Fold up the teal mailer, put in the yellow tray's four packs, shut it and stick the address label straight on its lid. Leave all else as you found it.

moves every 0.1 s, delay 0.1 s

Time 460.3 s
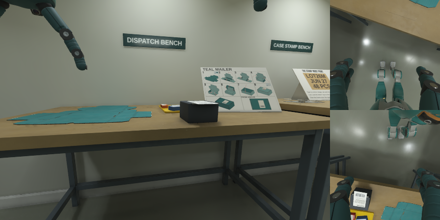C509 R521463299501600500409501459126t500425646i512574647m488574647e594414289 L441483308500600500591500541126t500575645i512426647m488426647e389445259 E475509

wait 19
R500498500e500495496 L500497500
R500492499e500485488 L500491500e501498501
R500485499501500500500e499475482 L500484499e502495502
R500478499e499468478 L500478499501500500500e503488501
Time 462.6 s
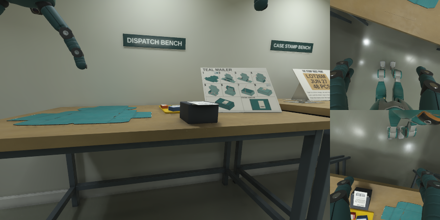C509 R521463299501600500409501459126t500425646i512574647m488574647e594412287 L441483308500600500591500541126t500575645i512426647m488426647e389446259 E475509

R500473499e497465476 L501473499e504482499
R500473499501500501500e497467478 L500473499e505480499
R501477499e498469481 L500476500500500501500e504480498
R501479500e497469483 L500479500e504479497
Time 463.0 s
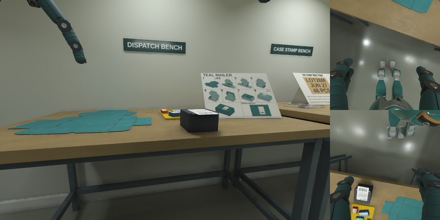C509 R522460298500600501409501459126t500425646i512574647m488574647e594407276 L441480307500600502591500541126t500575645i512426647m488426647e391448258 E475509

R500479500e496469485 L501479500501500500500e504478495
R500479499e497471489 L500479500e504478494
R500478499e499474493 L500478499e505477494
R500479500501500500500e499476496 L500479499e506477493
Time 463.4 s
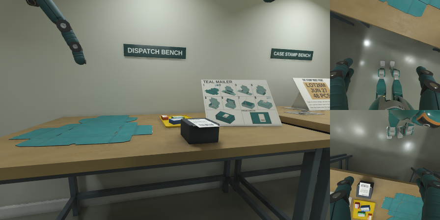C509 R523462296500600502409500459126t500425646i512574647m488574647e593405269 L442482305499600503591500541126t500575645i512426647m488426647e393449255 E475509

R500481500e500477497 L500481500e507477492
R500481500e500478499 L500482500e508478492
R500483501499500500500e499479500 L500484500e510479491
R499489502e497480500 L499490501499500500500e511481490
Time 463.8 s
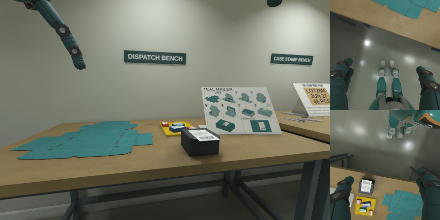C509 R523464295500600503409501459126t500425646i512574647m488574647e593407266 L443484304499600502591500541126t500575645i512426647m488426647e397451250 E475509

R498496504499500500500e496486502 L499499502498500500500e509490493
R499502503498500499500e496496504 L499505502498500499500
L499507501
R500500501
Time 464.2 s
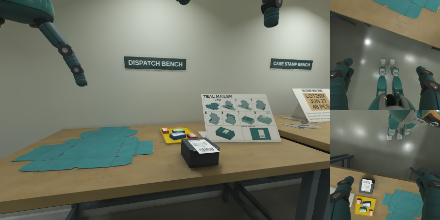C509 R523471295501600500409501459126t500425646i512574647m488574647e591410266 L443492304500600500591500541126t500575645i512426647m488426647e401456247 E475509

hold
L501496499
B501501499
B506504497
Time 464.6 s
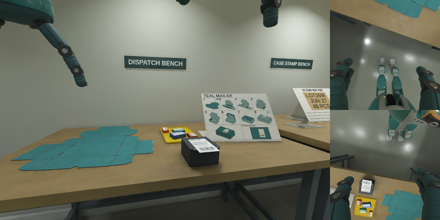C509 R523471295501600500409501459126t500425646i512574647m488574647e592410267 L443492304500600500591500541126t500575645i512426647m488426647e400456247 E475509

B514508494
B522513490
B529518487
B536522484
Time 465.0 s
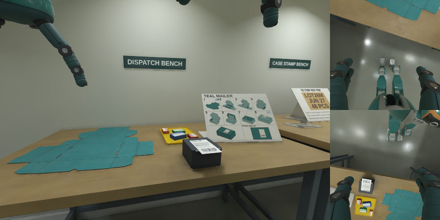C509 R523471295501600500409500459126t500425646i512574647m488574647e591410267 L443491304500600500591500541126t500575645i512426647m488426647e400456247 E475509

B542526481
B547529478
B551531476
B556533474
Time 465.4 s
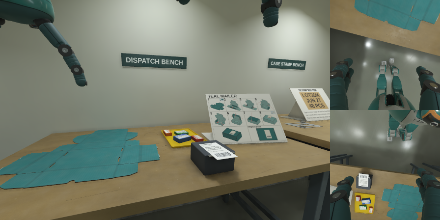C509 R523471295501600500409501459126t500425646i512574647m488574647e592410267 L443491304500600500591500541126t500575645i512426647m488426647e400456247 E475509

B558535473
B560536473
B560536473
B559535473
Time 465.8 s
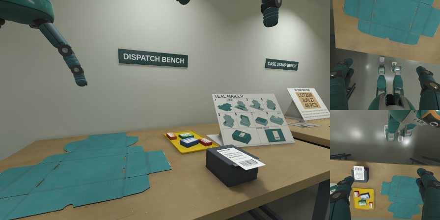C509 R523471295501600500409501459126t500425646i512574647m488574647e592410267 L443491304500600500591500541126t500575645i512426647m488426647e400456247 E475509

B558535473
B556534474
B553532476
B548529478
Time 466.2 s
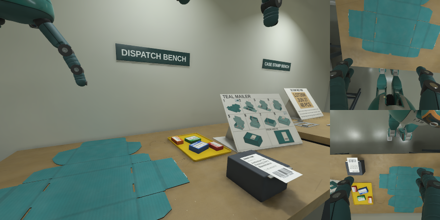C509 R523471295501600500409501459126t500425646i512574647m488574647e592410267 L443491304500600500591500541126t500575645i512426647m488426647e400455247 E475509

B543526480
B537522483
B531518486
B523514489
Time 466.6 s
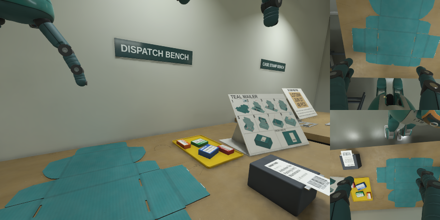C509 R523471295501600500409501459126t500425646i512574647m488574647e592410267 L443491304500600500591500541126t500575645i512426647m488426647e401455247 E475509

B515510493
B508505496
hold
hold
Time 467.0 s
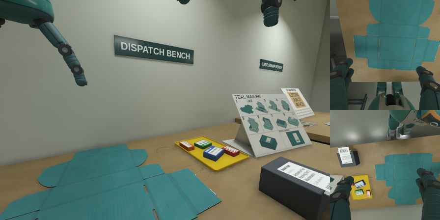C509 R523471295501600500409501459126t500425646i512574647m488574647e592410266 L443491304500600500591500541126t500575645i512426647m488426647e401455247 E475509

hold
hold
hold
hold
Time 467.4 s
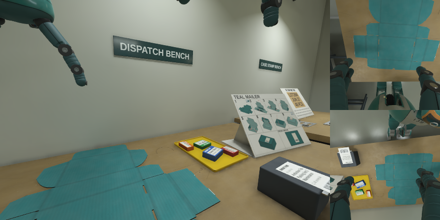C509 R523471295501600500409501459126t500425646i512574647m488574647e592410267 L443491304500600500591500541126t500575645i512426647m488426647e400455247 E475509

hold
hold
R500500500 L500500500 E508510
E529536
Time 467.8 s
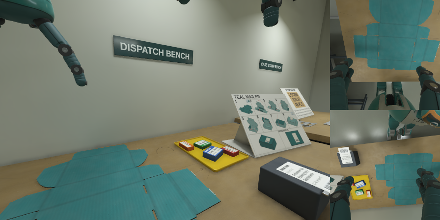C509 R523471295501600500409501459126t500425646i512574647m488574647e592410267 L443491304500600500591500541126t500575645i512426647m488426647e400455247 E475509

E555569
E575595
E581602
E570588
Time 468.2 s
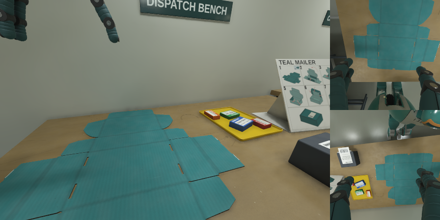C525 R538464289501600500402501481126t500425646i512574647m488574647e598403245 L461485315500600500598500519126t500575645i512426647m488426647e407449269 E488525

E546558
hold
hold
hold
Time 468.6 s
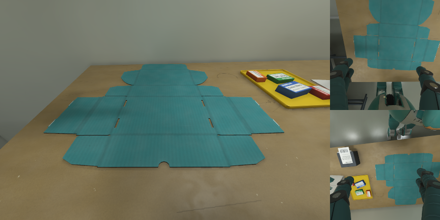C540 R549459282501600500400501500126t500425646i512574647m488574647e600398228 L479480323500600500600500500126t500575645i512426647m488426647e417444289 E500540

hold
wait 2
R506492507502502508500t500504500i500496500m500496500e519513501 L509508499495499493500t500496500i500504500m500504500e497501500
R512484514505504516500t500512500i500488500m500488500e535524498 L518516497490499485500t500488500i500512500m500512500e496509501
R519481519507506521500e540529494 L526518496488498480500t500488500i500512500m500512500
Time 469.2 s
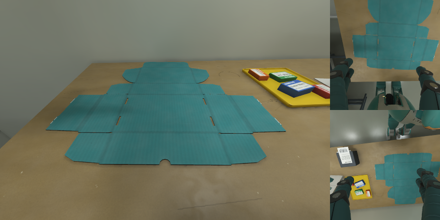C540 R550457283497600501400497502126t500426646i512573647m488573647e603400227 L481481323504600497600496499126t500574646i512427647m488427647e418444289 E500540

R521478521508506524500t500510499i500490499m500490499 L531514496487497477500t500490500i500511500m500511500
R523476523510505528500t500507499i500489499m500489499 L535510497486495473500t500493500i500511500m500511500
R526475526512504530500t500506500i500489500m500489500 L538503500485493470500t500495500i500511500m500511500
R531475530514505533500t500506500i500488500m500488500 L541493504485490467500t500495500i500511500m500511500
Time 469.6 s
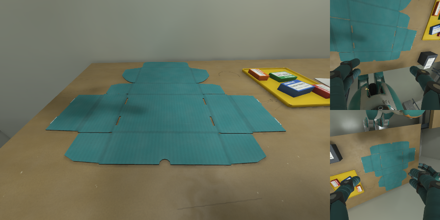C540 R558448292462592514408461507100t500440645i512558647m488558647e620413223 L495487321537591479593464508101t500560646i512442647m488442647e416455290 E500540

R535476533516505534500t500506500i500487496m500487496 L540485509485487466500t500494499i500511498m500511498
R540477536518506535500t500508500i500488493m500488493 L537476516484484464500t500492500i500511494m500511494
R544479538520508534500t500508500i500486486m500486486 L532469524483482464500t500492499i500512488m500512488
R550483540521511532500t500509498i500488487m500488487 L524464534483479465500t500491498i500512486m500512486
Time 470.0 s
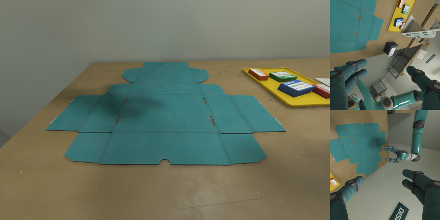C540 R571437307426556536439421499077t500447645i512541643m488541643e633432219 L513480324579555473561429535079t500553646i512457645m488457645e417471290 E500540

R555487541522514530500t500509495i500489492m500489492 L516461542482477466500t500491495i500511490m500511490
R560495541520518527500t500509491i500490497m500490497 L506464549482475468500t500491492i500511495m500511495
R562502541518521523500t500511487i500489499m500489499 L498467552481475471500t500490488i500510498m500510498
R562513543515524520500t500511489i500494500m500494500 L490474554481474474500t500489488i500506499m500506499
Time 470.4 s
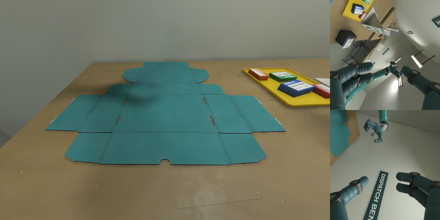C540 R595430325422506562477405479050t500459641i512527631m488527631e637445216 L521462342600504495507425566052t500541641i512472631m488472631e420484288 E500540

R561525547512526519500t500509493i500495500m500495500 L483480556480474476500t500491493i500505500m500505500
R552542555506527516500t500507497i500497500m500497500 L476488559479473478500t500493497i500505500m500505500
R535558565500527513500t500506500 L470496561477472479500t500494499
R512569571494525509500t500505500 L462507559476471481500t500495500
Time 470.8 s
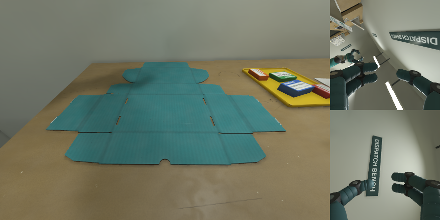C540 R621440345452475584493405468030t500472629i512519631m488519631e639464223 L514452367590474536456455578032t500529630i512479631m488479631e424492287 E500540

R489576574488522504500 L457517555475471483500t500493500
R470573568484519498500t500507497i500495498m500495498 L452523548477472486500
R457572560480515493500t500501500i500499500m500499500 L446530542478472489500t500495500
R452566547478512488500t500505498i500496498m500496498 L442538533478473493500t500499499i500502499m500502499
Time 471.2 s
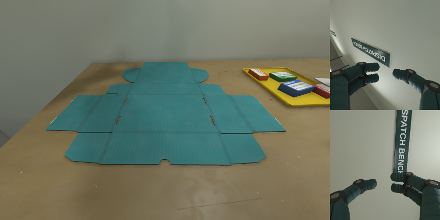C540 R620472376484487598491401485023t500477629i512517630m488517630e630484244 L496458392559475577420497560023t500522630i512482630m488482630e420488287 E500540

R453562536476510483500t500502502i500502501m500502501 L439544526477473496500t500499500i500500501m500500501
R459559523473508479500t500502501e476476540 L440549517476474499500i500499500m500499500
R463558511470506476500e474475537 L442554509475475501500i500499500m500499500
R465555498468501475500e474475532 L448556499473478502500
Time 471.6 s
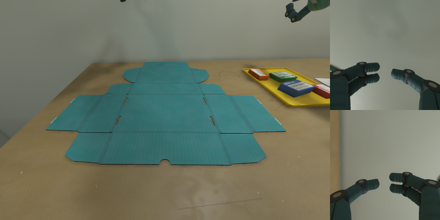C540 R601500393500523597469408522018t500481629i512516630m488516630e619480263 L470477405523502597404518522020t500520629i512482631m488482631e412476288 E500540

R467549487467496475500 L454557490471481503500
R467544479466491478500 L460557480469485503500
R465540474467487482500 L469558472468489503500
R463533470469483486500 L478555465467492502500
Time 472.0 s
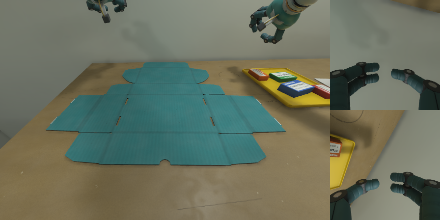C540 R587523388512562577439444555019t500481629i512517631m488517631e608471275 L448503402494542591402515487021t500520630i512482630m488482630e410471288 E500540

R463529467471481490500 L487551460467496500500
R463524466473479493500 L494546456467500499500
R463519466475478497500 L501539454468504497500
R464515466478477499500 L508532453470506495500
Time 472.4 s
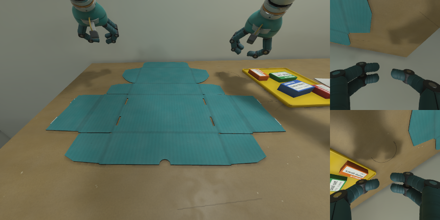C540 R571536374508588547417480552019t500481629i512517631m488517631e600468281 L441527384488578561403503476021t500520630i512482630m488482630e408471287 E500540

R467510467480477501500 L512525454473508494500
R470507468482477503500 L515518457475510493500
R473503471485479505500 L515512461478511492500
R479502474487481505500 L516507464481511491500
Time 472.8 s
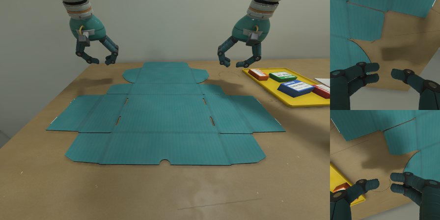C540 R557541359496598520404491525019t500481629i512517631m488517631e596470284 L445538364500597526401503487021t500520630i512482630m488482630e407473286 E500540

R485500477489483505500 L514504468484511491500
R491499484492487504500 L510502478488508493500
R496500492 L505500490
L501500497498501499500
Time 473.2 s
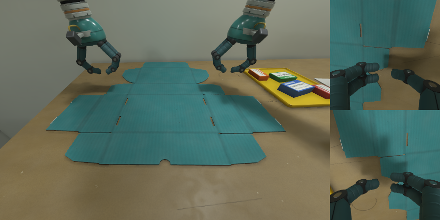C540 R549541349486599501401486502019t500481629i512517631m488517631e595471284 L451541350513599501401513501021t500520630i512482630m488482630e406476285 E500540

L500500500
R500500501500500500500
hold
hold
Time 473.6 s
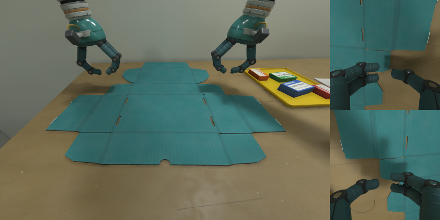C540 R549541348486599500401486501019t500481629i512517631m488517631e595471284 L452541349514599499401514502021t500520630i512482630m488482630e407476286 E500540

R500512499e498502501 L500511500e501502501
R499524499 L501522501
R499529499 L501528501
R499525500 L501524501
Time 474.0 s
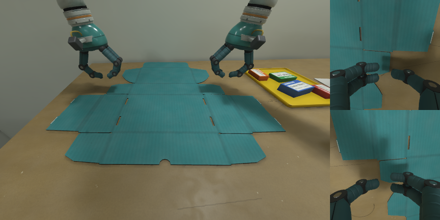C540 R549546348486599500401486501019t500481629i512517631m488517631e594473284 L452545350514599499401514502021t500520630i512482630m488482630e408478286 E500540

R499521500 L501520500
R500517500 L500516499
R500512500 L500512500
R499509500 L501508500
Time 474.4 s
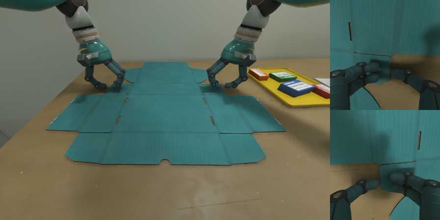C540 R549556348486599500401486501019t500481629i512517631m488517631e592478284 L452554350514599499401514501021t500520630i512482630m488482630e410482286 E500540

L500505500
hold
R500501500 Lt500500501
hold
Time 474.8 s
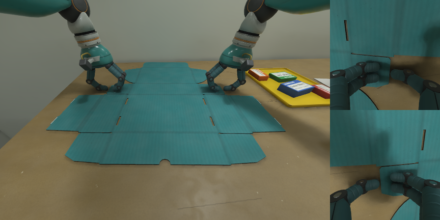C540 R548558348486599501401486501019t500481629i512517631m488517631e591480284 L452556350514599500401514502020t500519628i512482630m488482630e411483286 E500540

Rt500499501
L501500500t500501502
R499500500 L502499500
R498500500 L503499500t500501502
R496500500 L504500500
R494500500t500499502 L505500500
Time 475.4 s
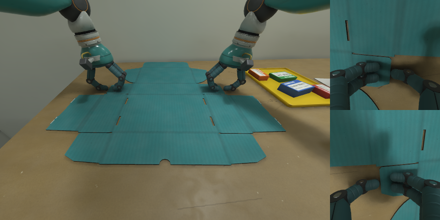C540 R548558348486599500401486501019t500481629i512517631m488517631e591479284 L453556350514599500401514502020t500519629i512482630m488482630e411483286 E500540

R494500500 L505500500
L504500500
R496500500 L504500500
R497499500t500501500 L503498500t500498500
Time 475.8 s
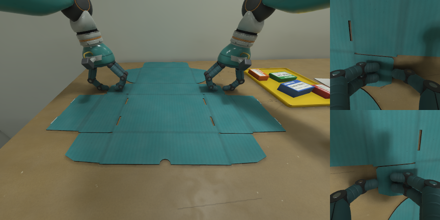C540 R547557348486599501401486501021t500479630i512517631m488517631e590479285 L454555350513599500401513502022t500521630i512482630m488482630e411483286 E500540

R497496500 L503496500
R497492500t500503499 L503492500t500497499
R496488500 L504487500t500496498
R494484500t500504498 L506483500t500495498
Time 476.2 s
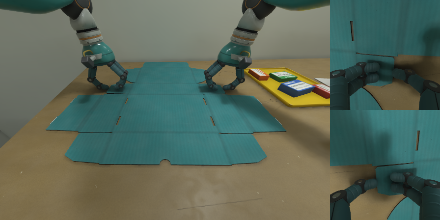C540 R547556348486599500401486501022t500478631i512517631m488517631e591478285 L454554350513599500401513501023t500522631i512482630m488482630e411482286 E500540

R491481500t500505498 L509480500
R486477500t500505497 L514478500t500494497
R481476500t500506497e493486505 L519477500
R474479500t500507497e488487507 L526478500t500493496
